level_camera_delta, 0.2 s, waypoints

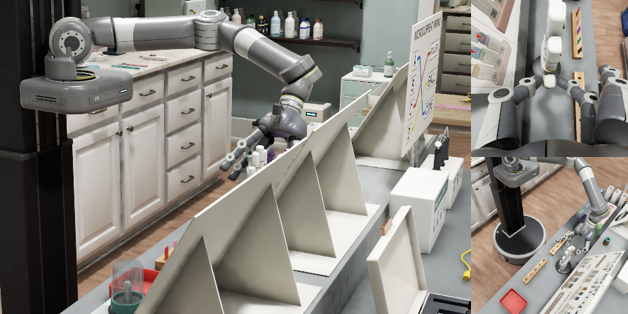R 87 549 1757, -29 79 -54, -91 -6 41, 26, tips 0 -26 175, 30 98 175, 0 24 178, -30 96 175. Camera 1536, 1 27 96, 100 -2 0

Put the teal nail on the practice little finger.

R500497500500500500513t500494500i500516490m500507500r500517491
